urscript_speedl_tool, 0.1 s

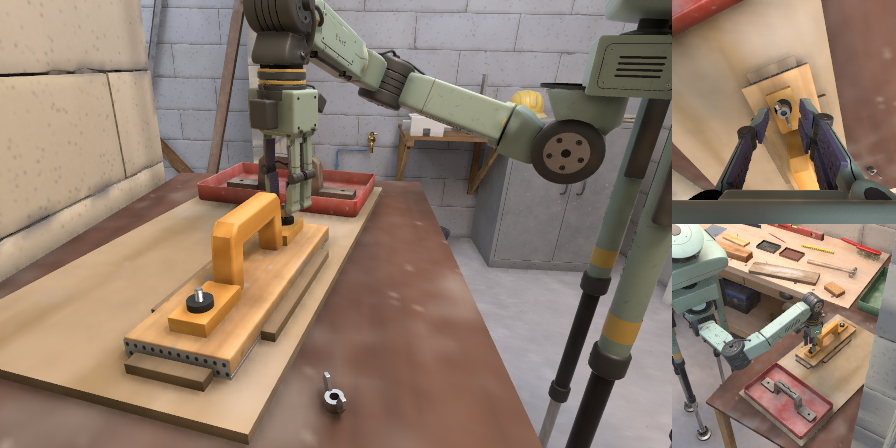R -70 182 554, 0 100 0, 82 0 -58, 38. Base. Camera 1169, 1 38 93, 100 -2 0

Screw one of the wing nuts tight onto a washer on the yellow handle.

speedl(in_tool([-0.001, 0.000, 0.005, 0.00, 0.00, 0.00]), a=5)
rq_move(174)
set_base([0.000, 0.000, 0.00])
